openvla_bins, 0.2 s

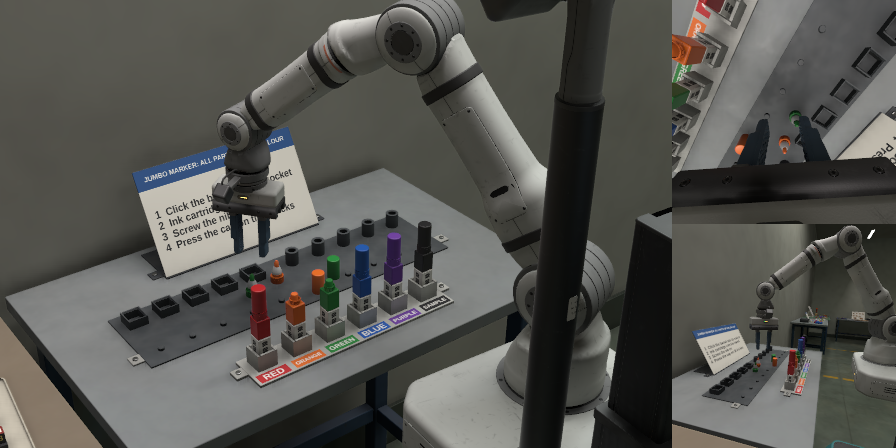R -143 38 1771, 0 87 49, -96 -14 26, 34. Base. Camera 1036, -1 -87 -49

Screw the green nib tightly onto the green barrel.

126 135 155 127 83 102 78 128 128 128
